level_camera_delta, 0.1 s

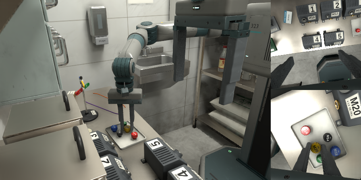R -52 451 665, 0 100 -1, -100 0 8, 29. L 129 153 371, 0 100 0, -43 0 90, 128. Camera 480, -2 39 92, 100 4 0

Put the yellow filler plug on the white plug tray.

R501503500500500500471 L500501500
